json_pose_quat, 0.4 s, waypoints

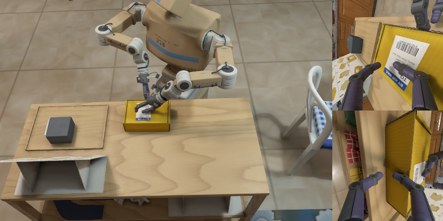R 433 66 880, 51 49 -71, 63 35 69, 21, tips 0 -19 146, 0 19 146. L 547 113 946, 39 -60 -70, -64 37 -67, 27, tips 0 21 145, 0 -23 146. Base. Camera 1182 756 2163, -47 -35 -81, -56 83 -4
{"right": {"position": [0.433, 0.066, 0.880], "rotation": [0.119, 0.439, 0.814, 0.362], "gripper": 0.021, "thumb": [0.000, -0.019, 0.146], "index": [0.000, 0.019, 0.146]}, "left": {"position": [0.547, 0.113, 0.946], "rotation": [0.044, -0.409, 0.827, -0.383], "gripper": 0.027, "thumb": [0.000, 0.021, 0.145], "index": [0.000, -0.023, 0.146]}, "base": [0.000, 0.000, 0.000]}

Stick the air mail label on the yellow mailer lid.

{"right": {"rotation": [0.121, 0.439, 0.814, 0.362], "gripper": 0.022, "index": [0.000, 0.019, 0.147]}, "left": {"position": [0.531, 0.102, 0.940], "rotation": [0.043, -0.407, 0.828, -0.383], "gripper": 0.032, "thumb": [0.000, 0.026, 0.147], "index": [0.000, -0.024, 0.147]}}
